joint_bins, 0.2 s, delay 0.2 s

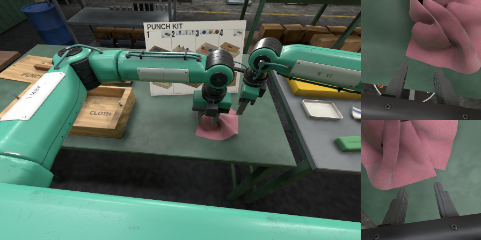R joints 95 44 -96 110 -88 86 -8, 541 -182 887, 0 0 -100, 97 -26 -1, 40. L joints 86 12 -86 106 87 -94 93, 464 -54 886, -1 1 -100, -1 -100 -1, 40. Torso joints 540. Base. Head 6 53. Camera 130 6 1323, 60 6 -80, 10 -100 0

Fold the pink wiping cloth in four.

123 128 126 128 123 124 129 94 124 128 125 128 123 131 128 92 128 128 128 128 128 128
